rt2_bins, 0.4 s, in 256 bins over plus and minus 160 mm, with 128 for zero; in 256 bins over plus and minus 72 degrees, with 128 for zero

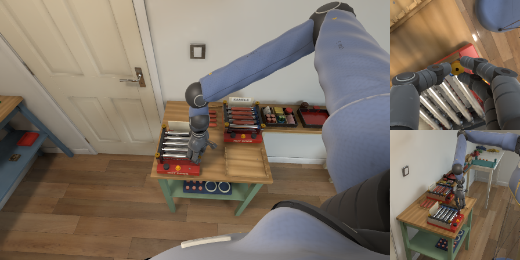R 547 -194 120, -1 -1 -100, -55 84 0, 12, tips 0 -18 176, 15 18 177, -15 15 178. Base. Head -19 51. Camera 129 -31 873, 59 -20 -78, -33 -94 0

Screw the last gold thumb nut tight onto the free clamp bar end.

0 128 127 128 128 127 85 255 128 134 123 128 123 125 128 123 125 128 128 128 128 128
